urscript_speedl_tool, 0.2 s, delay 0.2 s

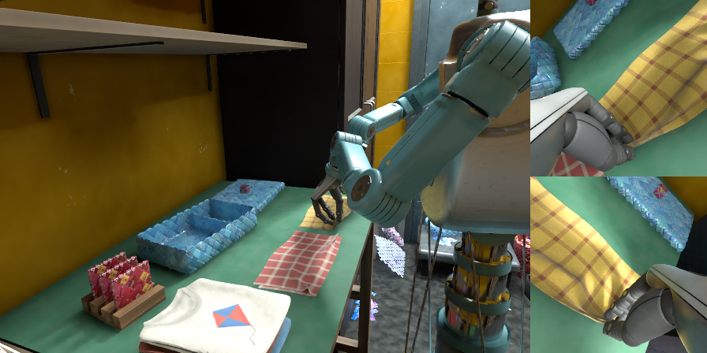R 268 429 1160, 31 94 -14, -87 34 37, 2, tips 14 35 124, 22 50 126, 4 53 125. L 178 432 956, 31 94 -14, 87 -34 -37, 2, tips 15 -34 125, 22 -49 125, 4 -52 126. Base. Camera 1258, -1 30 96, 100 5 0

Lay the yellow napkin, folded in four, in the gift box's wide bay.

speedl(in_tool([-0.152, -0.111, -0.037, -0.08, -0.01, 0.01]), a=5) # right
rq_move(143) # right
set_thumb([0.000, 0.000, 0.000]) # right
set_index([-0.002, 0.005, 0.000]) # right
set_middle([-0.003, 0.017, 0.002]) # right
speedl(in_tool([0.036, 0.066, -0.042, 0.23, -0.08, 0.70]), a=5) # left
rq_move(143) # left
set_thumb([0.000, 0.000, 0.000]) # left
set_index([-0.004, 0.001, -0.005]) # left
set_middle([-0.002, -0.018, -0.001]) # left
set_base([0.000, 0.000, 0.00])
